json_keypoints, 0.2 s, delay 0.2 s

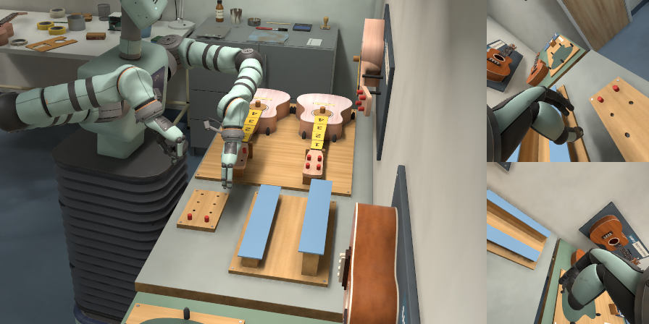R 381 -434 287, 0 0 -100, 97 -25 0, 0, tips 17 37 67, 15 39 104, 5 37 62. L 433 -201 110, 0 3 -100, -30 95 3, 31, tips 13 -18 104, 20 -61 105, 5 -61 105. Base. Camera 893 -1485 934, -27 83 -49, 95 32 2
{"right": {"points": [381.2, -434.9, 406.8, 371.7, -431.8, 286.8, 391.0, -436.9, 286.8], "thumb": [17.3, 37.1, 67.3], "index": [14.9, 38.7, 104.1], "middle": [5.1, 36.6, 62.4]}, "left": {"points": [433.7, -204.3, 229.6, 425.8, -176.5, 110.4, 440.8, -224.8, 108.9], "thumb": [12.8, -17.6, 104.1], "index": [19.7, -60.9, 105.4], "middle": [5.4, -60.8, 105.2]}, "base": [0.0, 0.0, 0.000]}

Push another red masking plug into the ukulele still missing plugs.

{"right": {"points": [381.2, -435.0, 406.8, 371.7, -431.9, 286.8, 391.1, -436.9, 286.8], "thumb": [17.3, 37.2, 67.0], "index": [14.6, 40.4, 105.3], "middle": [5.2, 37.0, 62.2]}, "left": {"points": [394.7, -262.0, 192.3, 386.8, -237.5, 72.3, 402.2, -286.6, 72.3], "thumb": [12.4, -17.6, 104.6], "index": [19.7, -60.8, 105.4], "middle": [5.4, -61.5, 105.2]}, "base": [0.0, 0.2, 0.000]}
